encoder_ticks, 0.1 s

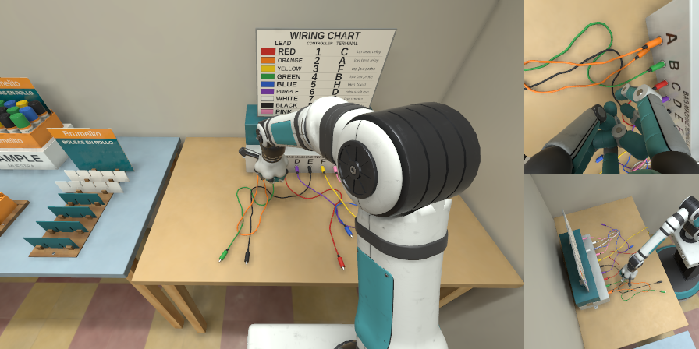R joints -18 19 106 -7 43 100, 600 157 948, 23 -1 -97, 22 -97 6, 23, tips 0 24 106, 21 -7 146, 14 18 146, 5 -10 126, 23 9 79. Torso joints 608. Base. Head 0 45. Camera 23 188 1557, 71 0 -71, 0 -100 0
1841,2270,3251,1969,2533,3182,23,0,24,106,21,-7,146,14,18,146,5,-10,126,23,9,79,608,0,0,2048,2049,2560

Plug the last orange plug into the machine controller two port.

1826,2246,3335,1957,2482,3204,31,0,28,99,21,-7,146,14,18,146,12,-17,114,20,7,92,608,0,0,2048,2048,2560
